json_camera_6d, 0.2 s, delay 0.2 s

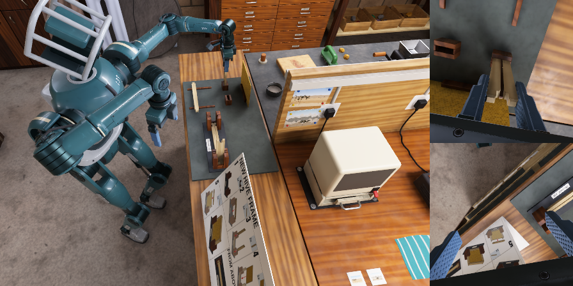R -158 -45 929, 0 61 79, 35 -74 57, 110. L 54 -378 1417, 0 61 79, -13 -79 60, 32. Base. Camera 1045, 0 -61 -79
{"right": {"position": [-0.158, -0.045, 0.929], "rotation": [-0.937, -0.278, 0.211, 0.349, -0.744, 0.570], "gripper": 0.110}, "left": {"position": [0.054, -0.378, 1.417], "rotation": [-0.992, 0.098, -0.080, -0.126, -0.788, 0.603], "gripper": 0.032}, "base": [0.000, 0.000, 0.000]}

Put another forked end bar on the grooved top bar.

{"right": {"position": [-0.158, -0.045, 0.929], "rotation": [-0.937, -0.278, 0.211, 0.349, -0.744, 0.570], "gripper": 0.110}, "left": {"position": [0.053, -0.405, 1.368], "rotation": [-0.985, 0.133, -0.110, -0.172, -0.783, 0.598], "gripper": 0.000}, "base": [0.000, 0.000, 0.000]}
